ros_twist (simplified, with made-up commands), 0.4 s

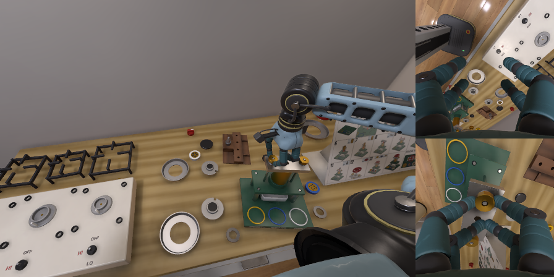R 322 -392 233, -2 -8 -100, 97 -25 0, 19, tips 18 -17 130, 19 18 131, -19 6 126, -19 -5 126. L 303 240 423, 0 0 -100, 94 33 0, 49, tips 19 33 131, 19 -33 131, -19 -33 131, -19 33 131. Base. Head -29 46. Camera 123 -39 668, 61 -33 -72, -48 -88 0

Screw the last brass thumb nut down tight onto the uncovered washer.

right_twist: {linear: {x: -0.024, y: 0.027, z: 0.000}, angular: {x: 0.00, y: 0.00, z: -2.09}}
right_gripper: {position: 0.004}
right_thumb: {thumb_x: -0.001, thumb_y: -0.002, thumb_z: 0.001}
right_index: {index_x: 0.000, index_y: 0.000, index_z: 0.000}
right_middle: {middle_x: 0.000, middle_y: 0.000, middle_z: 0.000}
right_ring: {ring_x: 0.000, ring_y: 0.000, ring_z: 0.000}
left_twist: {linear: {x: 0.000, y: 0.000, z: 0.000}, angular: {x: 0.00, y: 0.00, z: 0.00}}
left_gripper: {position: 0.050}
left_thumb: {thumb_x: 0.000, thumb_y: 0.000, thumb_z: 0.000}
left_index: {index_x: 0.000, index_y: 0.000, index_z: 0.000}
left_middle: {middle_x: 0.000, middle_y: 0.000, middle_z: 0.000}
left_ring: {ring_x: 0.000, ring_y: 0.000, ring_z: 0.000}
cmd_vel: {linear: {x: 0.000, y: 0.000}, angular: {z: 0.000}}
head: {pan: 0.00, tilt: 0.00}
